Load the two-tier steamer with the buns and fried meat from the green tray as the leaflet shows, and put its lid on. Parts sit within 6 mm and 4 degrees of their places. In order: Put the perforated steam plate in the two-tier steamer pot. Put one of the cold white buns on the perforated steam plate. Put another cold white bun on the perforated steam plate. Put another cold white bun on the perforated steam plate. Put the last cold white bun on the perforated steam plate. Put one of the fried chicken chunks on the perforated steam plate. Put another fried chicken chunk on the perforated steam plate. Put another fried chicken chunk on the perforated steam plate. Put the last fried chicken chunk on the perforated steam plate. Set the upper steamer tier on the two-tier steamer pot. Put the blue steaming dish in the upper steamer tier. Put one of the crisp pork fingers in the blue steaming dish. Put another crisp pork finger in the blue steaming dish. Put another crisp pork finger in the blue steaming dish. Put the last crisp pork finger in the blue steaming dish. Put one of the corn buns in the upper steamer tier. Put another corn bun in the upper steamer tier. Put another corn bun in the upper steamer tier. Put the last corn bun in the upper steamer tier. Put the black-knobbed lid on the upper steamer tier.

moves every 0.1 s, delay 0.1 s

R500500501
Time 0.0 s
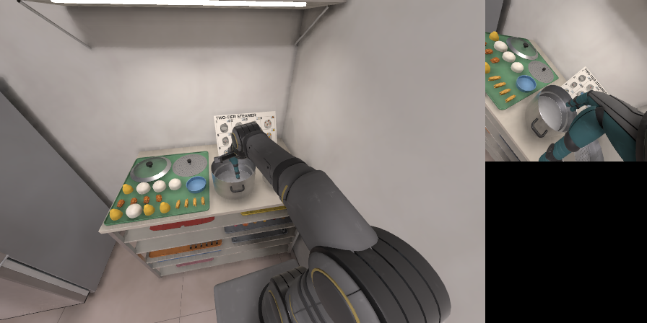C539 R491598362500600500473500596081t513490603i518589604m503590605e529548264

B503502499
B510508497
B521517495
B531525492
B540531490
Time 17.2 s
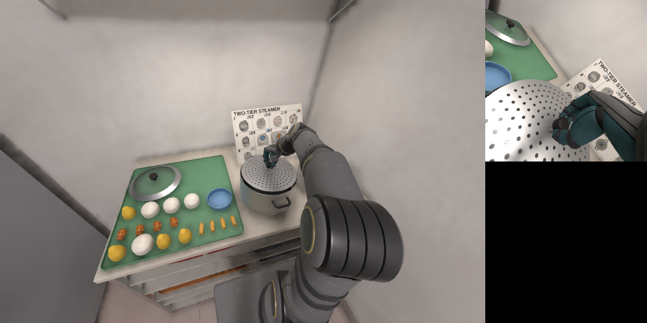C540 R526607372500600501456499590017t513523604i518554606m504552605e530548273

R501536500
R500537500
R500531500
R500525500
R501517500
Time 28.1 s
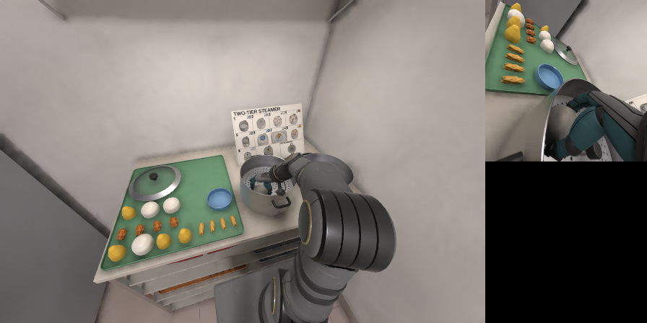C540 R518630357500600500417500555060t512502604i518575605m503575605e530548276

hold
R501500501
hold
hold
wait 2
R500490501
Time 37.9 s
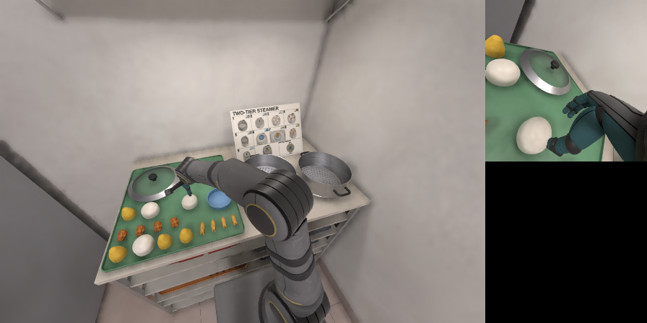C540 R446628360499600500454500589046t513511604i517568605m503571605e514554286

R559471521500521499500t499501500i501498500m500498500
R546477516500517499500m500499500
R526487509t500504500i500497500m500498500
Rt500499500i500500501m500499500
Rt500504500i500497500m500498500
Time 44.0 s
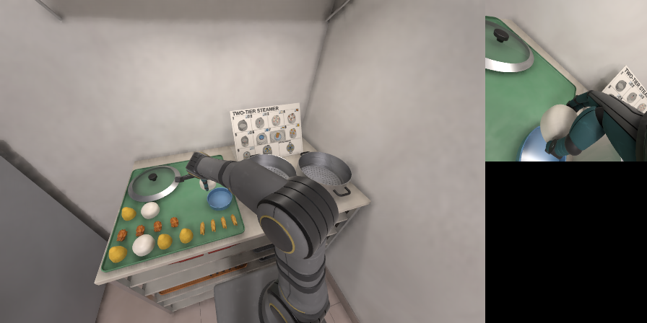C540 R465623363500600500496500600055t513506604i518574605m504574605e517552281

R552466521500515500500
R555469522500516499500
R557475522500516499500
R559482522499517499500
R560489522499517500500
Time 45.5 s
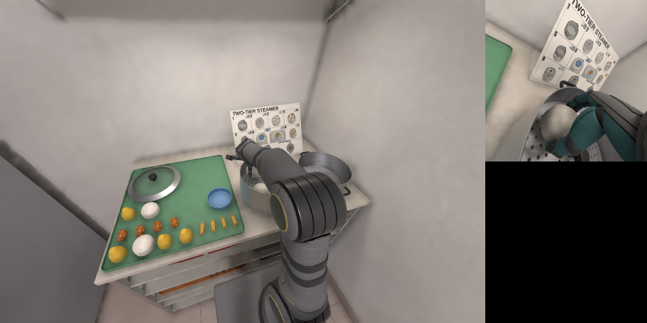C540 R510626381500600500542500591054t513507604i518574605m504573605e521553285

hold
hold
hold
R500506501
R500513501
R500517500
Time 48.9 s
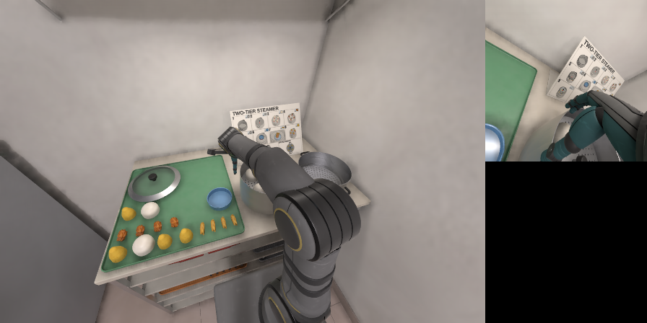C540 R491613375500600501521499598078t513494604i517585605m503584605e522551280

R441509480499481501500
R441511481500481501500
R442511481500481501500
R442511481500481500500
R441511481500481500500
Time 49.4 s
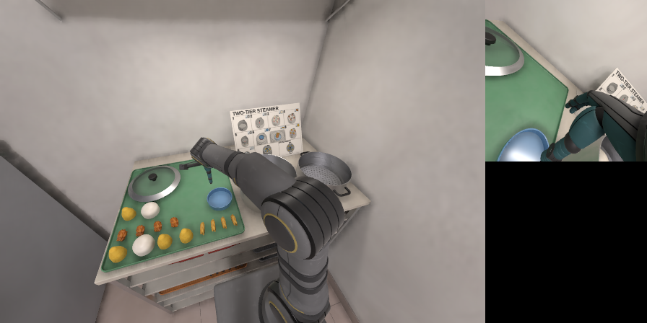C540 R464617366500600500491500600078t513494604i517585605m503584605e517552281

R441511481500480500500
R442511481500480501500
R442511481499481501500
R442511481500481501500
R442511481500481501500
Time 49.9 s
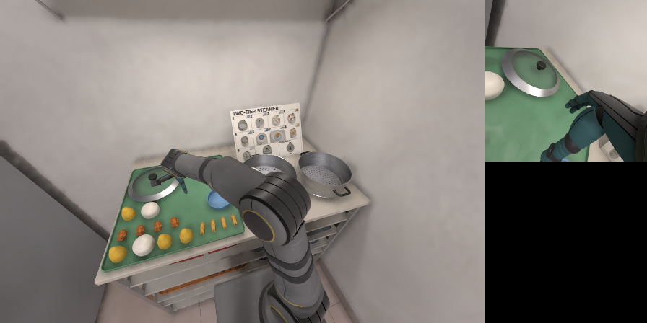C540 R435622357501600500459500591078t513494604i517585605m503584605e507557288

R442510481500481501500
R444510481500481501500
R447510483500482501500
R456511486500485500500
R465512489500488500500
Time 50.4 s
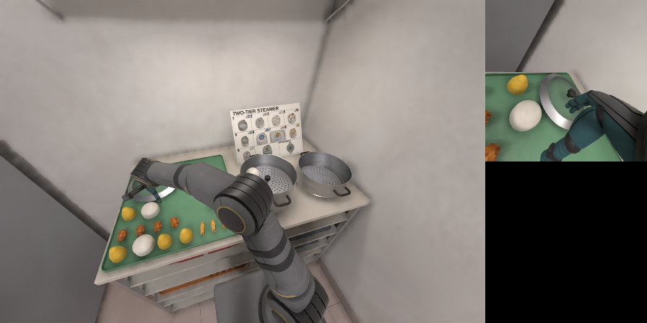C540 R411627349501600500437500577078t513494604i517585605m503584605e498563294

R479513493500493501500
R490512496500496501500
R498508499
hold
hold
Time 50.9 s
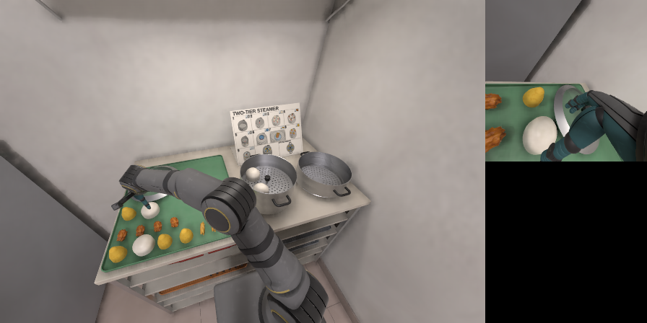C540 R402632346501600500428501570078t513494604i517585605m503584605e492569297

hold
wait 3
R501498501
hold
hold
hold
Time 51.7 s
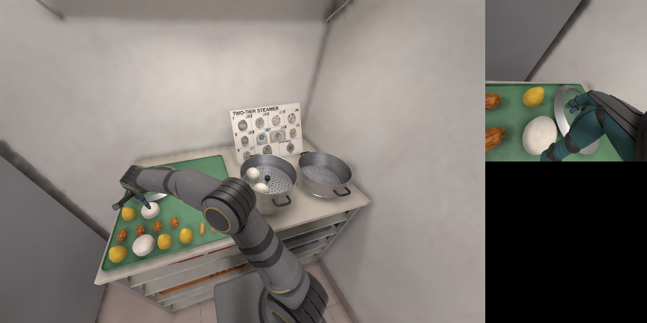C540 R402632346501600500428500570078t513494604i517585605m503584605e492569297

R501507500
R501514501500500501500
R501524501
R501528501
R501529500
R501527500
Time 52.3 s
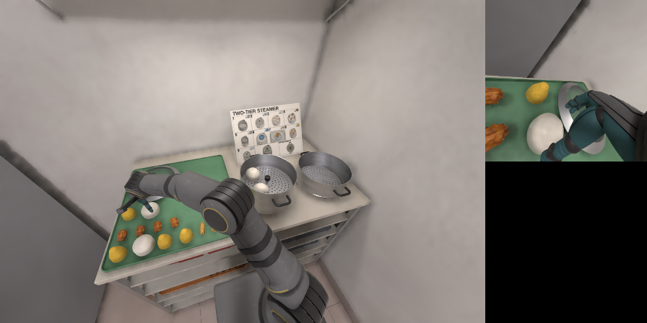C540 R401639346500600500428500570078t513494604i517585605m503584605e490570297

R501520500
R501515501
R501507501
hold
hold
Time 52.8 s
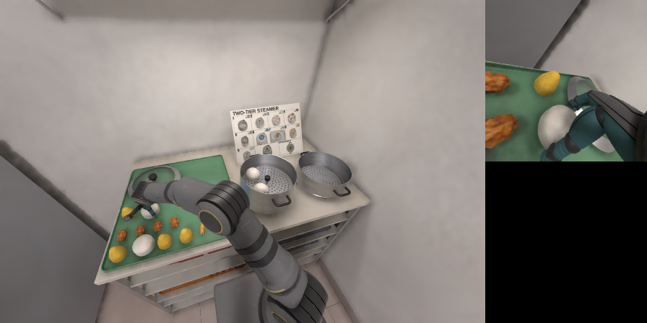C540 R401649346500600500428500570078t513494604i517585605m503584605e488573298

Rt500503500i500497500m501497500
Rt500509500i500491500m501491500
Rt500512500i500488500m500488500
Rt500512500i500488500m500488500
Rt500505500i500499500
Ri500499500m500501500
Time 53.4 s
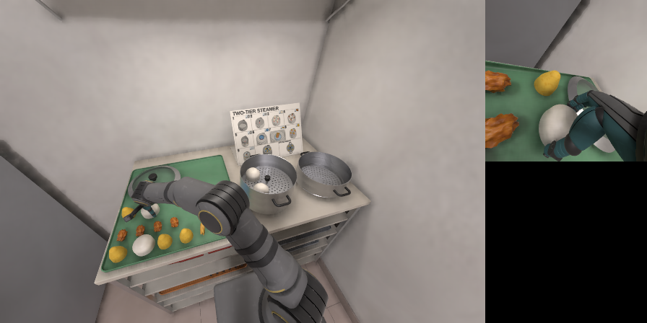C540 R402649346500600500428500570061t513502604i517576605m503575605e488573298

Rt500506501i500498501
Rt500508500i500495500m500499500
Rm500497500
Rt500506500
hold
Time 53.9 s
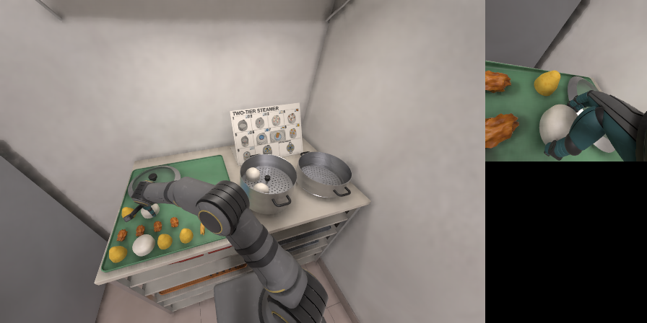C540 R402649346500600500428500570059t513504604i518575605m503575605e488573298

hold
R502490501500501500500
R506480502500502500500
R518471506500505500500
R531469510500508500500
R545471515500511500500
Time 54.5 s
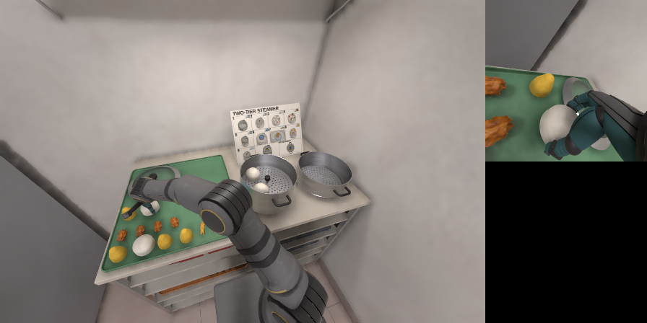C540 R404643347500600500430500571057t513504604i518574605m503574605e491570297

R553474518500513500500
R558476520500515500500
R559476519500516500500t500506500i500496500m500497499
R560476517499516500500
R560477516499516499500
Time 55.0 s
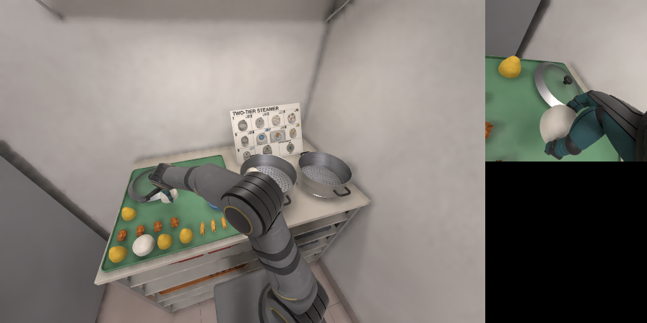C540 R426631354499600501446499584056t513505605i518574605m503573605e504559291

R561477515499516499500
R561477514500515499500
R561477513500515500500
R561477512500516500500
R561478511500516499500
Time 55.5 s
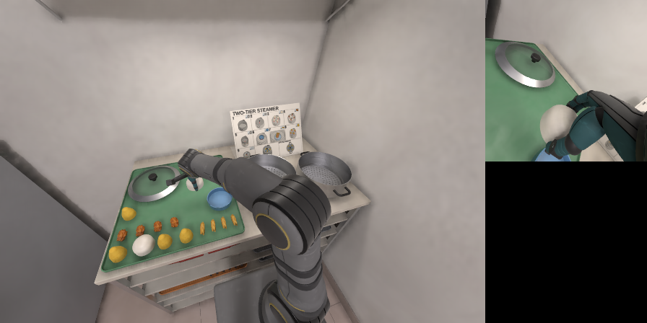C540 R453621360499600500467499594055t512505605i518573605m503573605e516553281

R562479510499516499500
R563481509499516499500
R564484508500516500500
R564487507500516499500
R565490505500516499500t501506500i500495500m500498500
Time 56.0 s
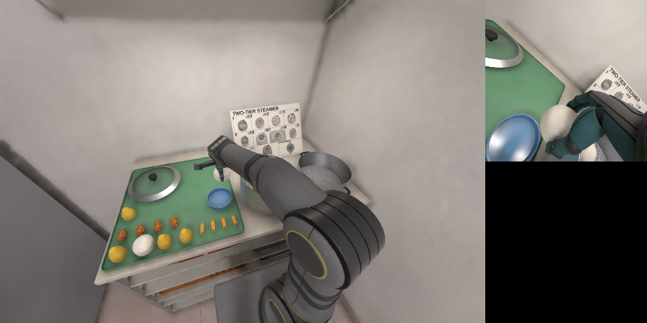C540 R483612365499600500494500600055t512506604i518573605m503572605e527550270

R565494503499516499500
R565496502500517500500
R565499501500517500500
R565499501500517500500
R566500500500516499500
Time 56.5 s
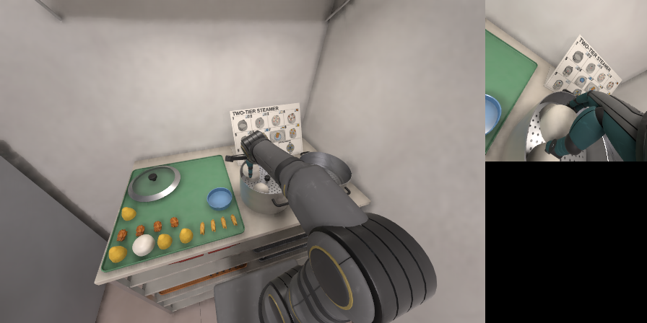C540 R510610366499600500517500599054t513506605i518573605m503572605e530550265

R564503500500516499500
R557514500500514499500
R547526500500512500500
R530535500
R516536501499504500500
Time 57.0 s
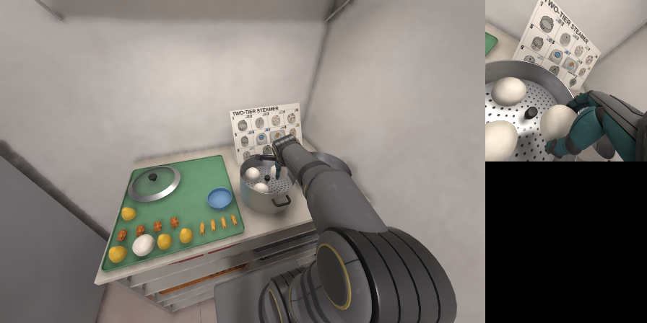C540 R536614365500600501539500592054t513506605i518572605m503572605e531550263

R504530501
R501521501
R500511500
hold
R500501500
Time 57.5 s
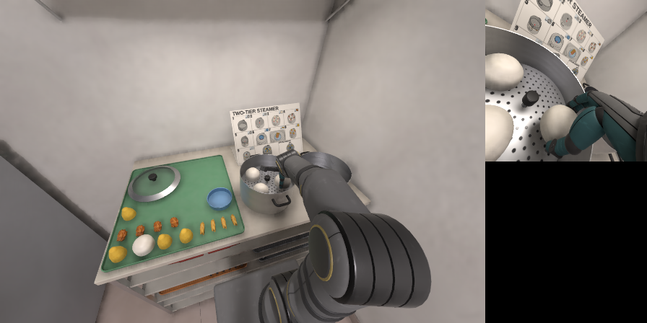C540 R540626365499600500542500591054t513506605i518572605m503572605e530550267

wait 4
R500500501
hold
hold
R500507501
R500514502
R500518502
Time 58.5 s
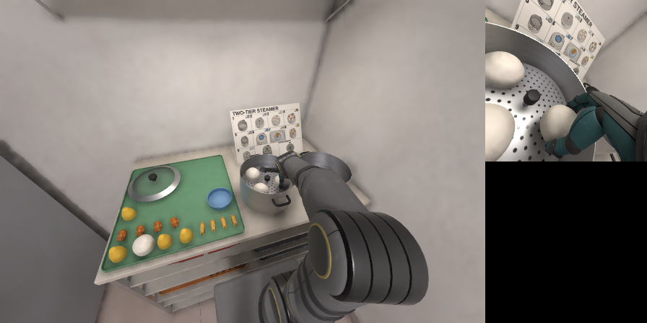C540 R540628365500600500542500591053t513506605i518572605m503572605e530550268

R500515501t499504500i499497500m501499500
R500509500501499500500t500501500i500499500m500499500
Rt500499500i500501500m500501500
Rt500499500i500502500m500502500
Rt500498500i500502500m500503500
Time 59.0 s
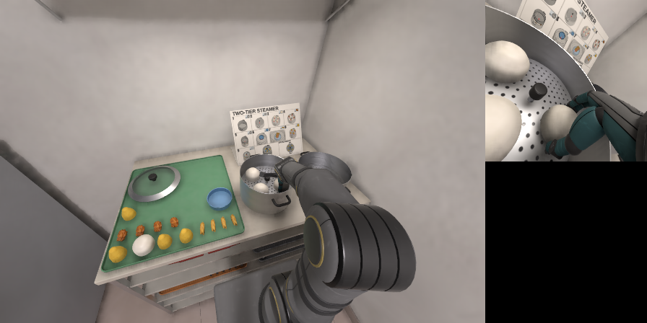C540 R540633365500600501541500591055t513505604i517573605m504572605e529550270

R500500501t500497500i500502500m500503500
Rt500494500i500506500m500506500
Rt500493500i500507500m500507500
Rt500495500
hold
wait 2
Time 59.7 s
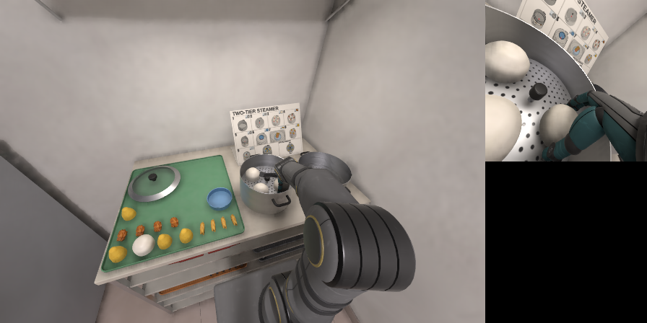C540 R540633365500600501542500591072t513497604i517582605m504581605e529550271

R500491501
R500480500
R499465500
R495457498499498500500t500498500i500502500m500503500
R481456493499494500500t500497500i500503500
R466463486500488500500
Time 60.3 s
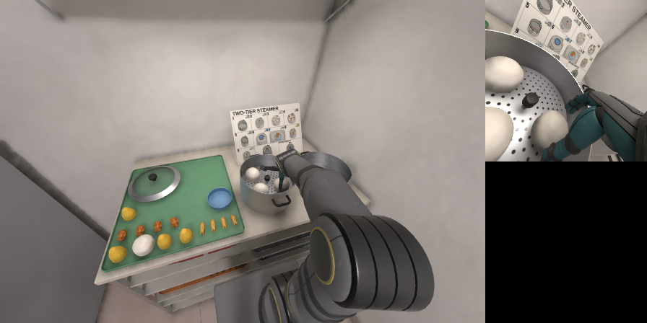C540 R540622365500600501541500591073t512497604i517582605m504582605e530550266

R452477480500483500500
R445490477500481500500
R442498476499480500500
R441501476499480500500
R441501476499479500500
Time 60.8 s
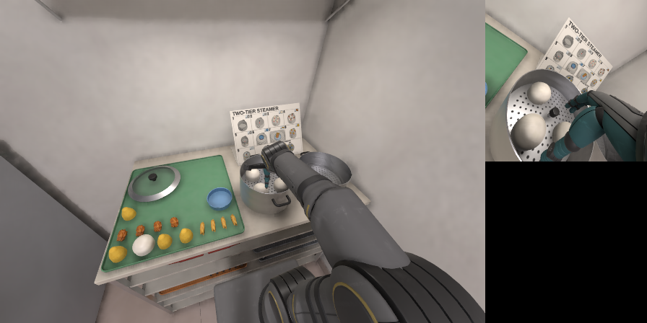C540 R519612357500600501518499598078t512494604i518585605m504584605e534552255

R441501476499479500500
R441502476500479501500
R441504476500479501500
R442507476500479501500
R442509476499479500500
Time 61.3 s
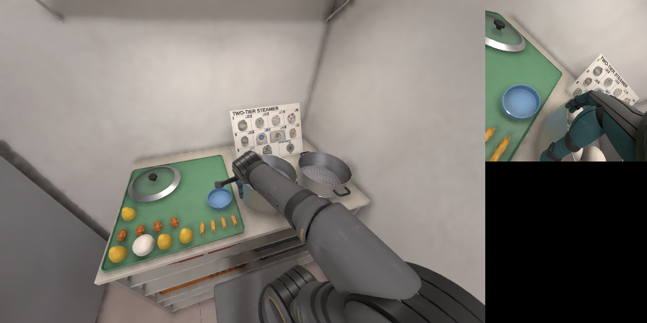C540 R493613346500600501486499599078t512494604i517585605m504584605e536553252

R442511476499480500500
R442511476499480500500
R442512476500480501500
R442512476500479501500
R442512476499479501500
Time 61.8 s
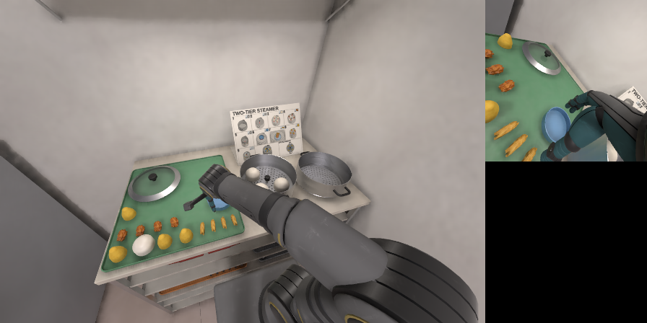C540 R467617335501600500456500590078t512494604i517585605m504584605e534551258

R442511477499480501500
R442511477499480501500
R442512476500480501500
R442512476500479501500
R443512476500480501500
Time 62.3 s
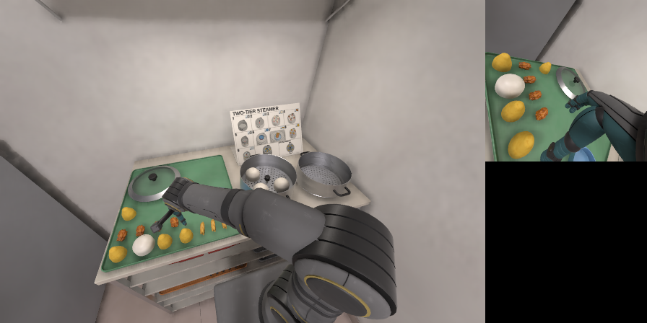C540 R441622324501600500430501572078t512494604i517585605m504584605e524550268

R444511478500480501500
R447511479500481501500
R455511482500484501500
R465512486500488501500
R478513492500492501500
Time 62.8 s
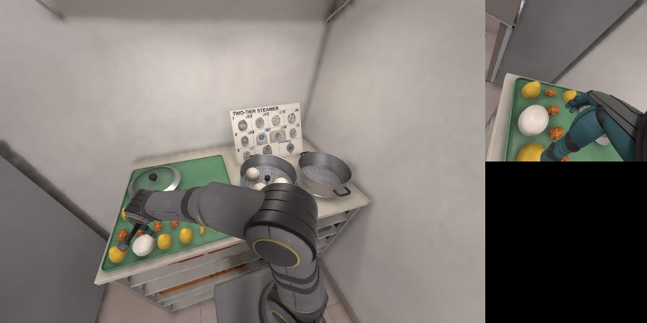C540 R416628313501600500412501548078t512494604i517585605m504584605e510553279

R489513496
R497509499
hold
hold
hold
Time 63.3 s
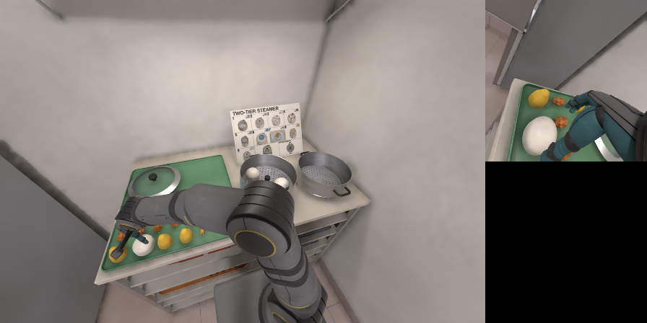C540 R410632311500600501409500542078t512494604i517585605m504584605e505556282

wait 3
R501499501
hold
hold
R501506501
R502514501499499500500
R502524501
R501528501
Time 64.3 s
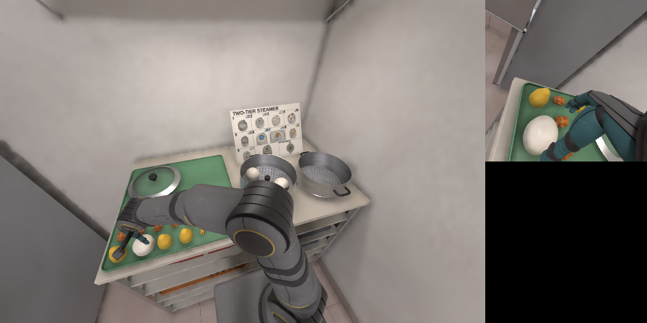C540 R411634311500600500409500542078t512494604i517585605m504584605e505556282

R501529501
R501527501
R501520501
R501514500
R501507500
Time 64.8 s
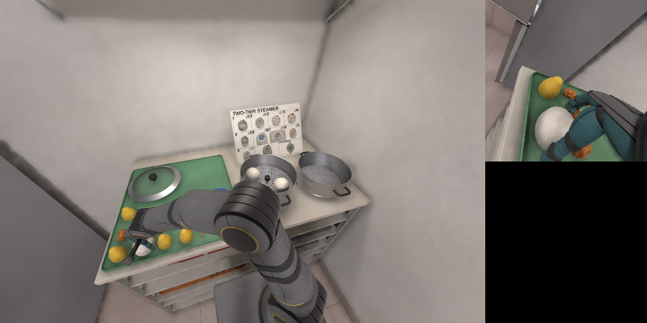C540 R411646311500600500409501541078t512494604i517585605m504584605e500558284

hold
R501500501
Rt500503500i500496500m500496500
Rt500509500i500491500m500491500
Rt500512500i500488500m500487501
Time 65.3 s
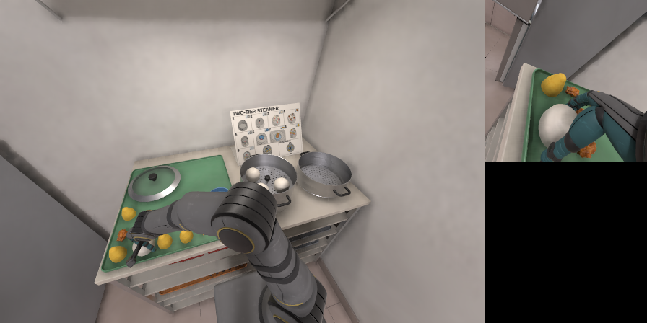C540 R411648311500600500409500541070t513497605i517580605m504580605e499559284

Rt500511500i500488500m500487501
Rt500501500i500499500m500496500
Rt500504501i500498501m500502500
Rt500506501
Rt500508500i500496500m500500499
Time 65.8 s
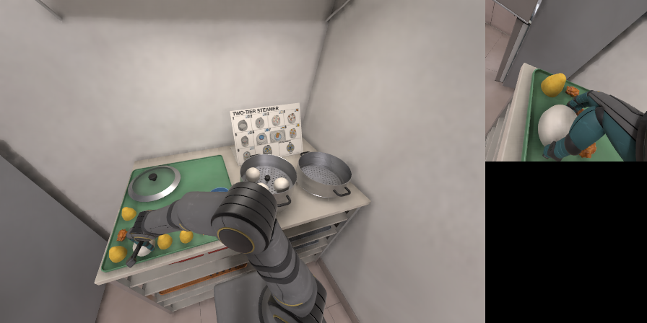C540 R411648311500600500409500541061t513502605i518575606m504575606e499559284

Rt500506500m500498500
hold
hold
R501490501t501505500
R501479501
R504464503
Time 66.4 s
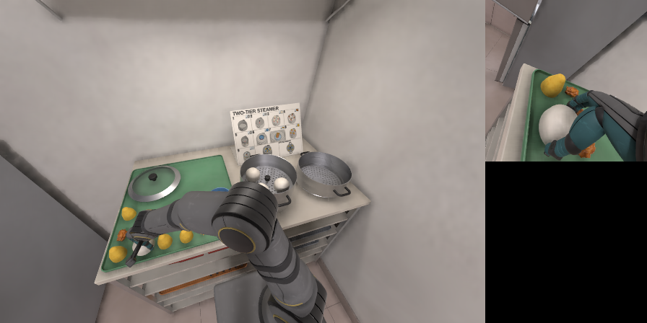C540 R411647311500600500409500541059t513503605i518575605m504574606e500559284

R509455506
R522455514t500505500i500495500m500498499
R534461522500501500500
R546471529
R551479532500502499500
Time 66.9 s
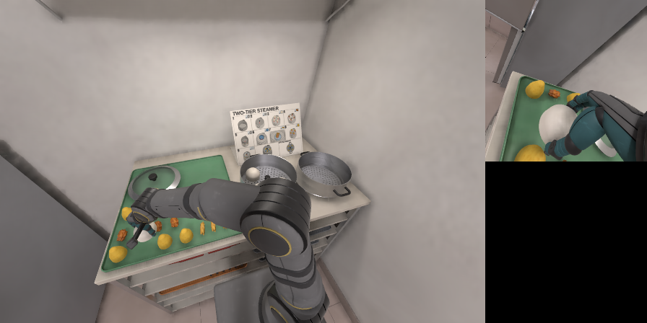C540 R419629317500600500409500542057t513504605i518574605m504573605e510554282

R554484534500502499500
R554485535
R554485535499502500500
R554485535499502500500t500506500i500495500m500498500
R554485534500502500500
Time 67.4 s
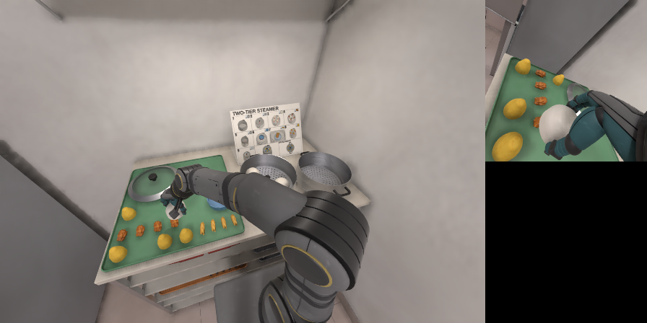C540 R443622331500600500410500544056t513504605i518573605m504573605e522551273

R554485535500502499500
R554485535500502499500
R553486535
R554486535500502500500
R554487535
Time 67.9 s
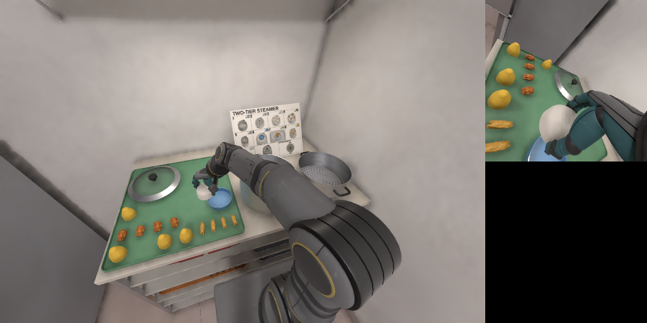C540 R467615347500600500412500547055t513505604i518573605m504572605e525550269

R554488535500502500500
R554490535500502499500
R554492535500502499500
R555493535500502499500
R555496535500502500500
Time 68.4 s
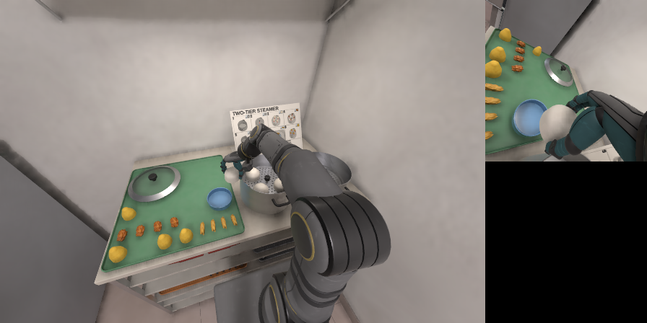C540 R491611362500600500413500549055t513505604i518572605m504572605e526550275

R555497535500502500500
R554499535500502500500
R554499535500502500500
R554501535500502500500
R554504534501502500500t501506500i499495500m500498500
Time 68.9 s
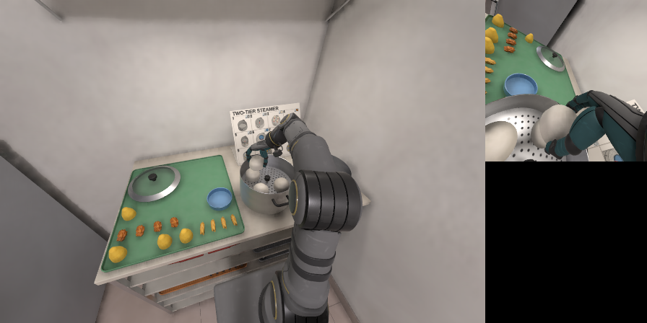C540 R518609379500600499414500552054t513505604i518572605m504572605e530555292

R548515531501502499500
R539526525e509517530
R524535516e505513522
R512536508500501500500
R504529502
